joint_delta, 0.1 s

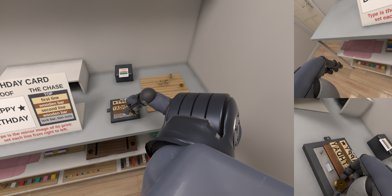R joints -26 32 19 121 24 -66 21, 377 -426 35, -1 0 -100, 95 -30 0, 16, tips 15 25 124, 15 68 126, 7 44 71, -10 41 64, -22 39 59. L joints 57 46 -70 95 38 -62 54, 610 227 100, 0 0 -100, -100 0 0, 96, tips 15 12 123, 21 -106 124, 4 -106 125, -13 -107 122, -28 -104 102. Torso joints 795. Base. Head -60 48. Camera 87 -69 654, 33 -58 -75, -87 -50 0

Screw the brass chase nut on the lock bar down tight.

R436643510436782636244501t500500500i500500500m500500501r500499501l500500501 L500500500500500499500500 B500500500 E500500
